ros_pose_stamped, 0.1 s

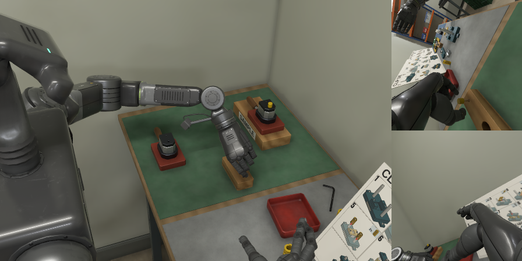R 396 -124 279, 33 93 -14, 89 -27 36, 96, tips 15 -12 123, 21 106 124, 4 106 125, -13 107 122, -28 104 102. L 514 244 71, 44 -8 -89, 18 98 0, 20, tips 15 -22 125, 15 -71 125, 6 -44 74, -10 -40 66, -22 -39 60. Base. Camera 86 -552 955, 26 72 -64, 94 -33 0
right_pose: {position: {x: 0.3956, y: -0.1235, z: 0.2787}, orientation: {x: -0.525, y: -0.540, z: -0.599, w: 0.272}}
right_gripper: {position: 0.0960}
right_thumb: {thumb_x: 0.0149, thumb_y: -0.0120, thumb_z: 0.1231}
right_index: {index_x: 0.0211, index_y: 0.1056, index_z: 0.1242}
right_middle: {middle_x: 0.0039, middle_y: 0.1063, middle_z: 0.1253}
right_ring: {ring_x: -0.0125, ring_y: 0.1067, ring_z: 0.1216}
right_little: {little_x: -0.0281, little_y: 0.1044, little_z: 0.1022}
left_pose: {position: {x: 0.5144, y: 0.2444, z: 0.0707}, orientation: {x: 0.086, y: 0.969, z: -0.019, w: 0.230}}
left_gripper: {position: 0.0204}
left_thumb: {thumb_x: 0.0151, thumb_y: -0.0218, thumb_z: 0.1246}
left_index: {index_x: 0.0151, index_y: -0.0708, index_z: 0.1254}
left_middle: {middle_x: 0.0064, middle_y: -0.0436, middle_z: 0.0740}
left_ring: {ring_x: -0.0096, ring_y: -0.0403, ring_z: 0.0658}
left_little: {little_x: -0.0215, little_y: -0.0389, little_z: 0.0597}
base: {forward: 0.0000, left: 0.0000, turn_left: 0.000}

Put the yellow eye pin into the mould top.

right_pose: {position: {x: 0.3955, y: -0.1234, z: 0.2787}, orientation: {x: -0.525, y: -0.540, z: -0.599, w: 0.272}}
left_pose: {position: {x: 0.5161, y: 0.2438, z: 0.0674}, orientation: {x: 0.086, y: 0.969, z: -0.019, w: 0.230}}
left_gripper: {position: 0.0186}
left_thumb: {thumb_x: 0.0150, thumb_y: -0.0234, thumb_z: 0.1241}
left_index: {index_x: 0.0151, index_y: -0.0702, index_z: 0.1255}
left_middle: {middle_x: 0.0064, middle_y: -0.0436, middle_z: 0.0742}
left_ring: {ring_x: -0.0096, ring_y: -0.0404, ring_z: 0.0659}
left_little: {little_x: -0.0214, little_y: -0.0389, little_z: 0.0598}
base: {forward: -0.0001, left: 0.0001, turn_left: 0.000}
